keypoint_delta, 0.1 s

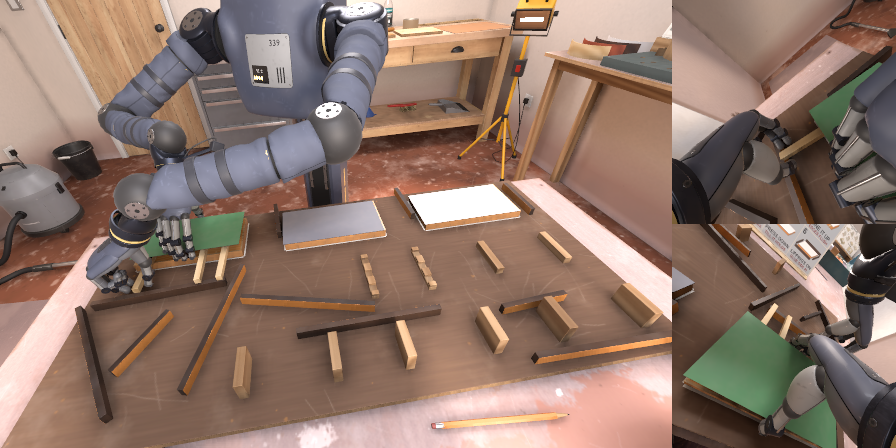R -351 442 528, 0 100 0, 14 0 -99, 96, tips 15 -20 119, 21 114 119, 4 114 120, -12 112 120, -28 107 100. L -418 439 392, 0 100 0, 99 0 13, 24, tips 15 -27 124, 23 -66 125, 6 -66 125, -10 -40 66, -22 -39 59. Base. Camera 482, -4 63 78, 100 6 0

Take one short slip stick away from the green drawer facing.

R500500500t499502501i500498501m500500500r500497501l500501500 L500500500491500499509500501t500495500i500504500m500505500r500500500l500500500 B500500500
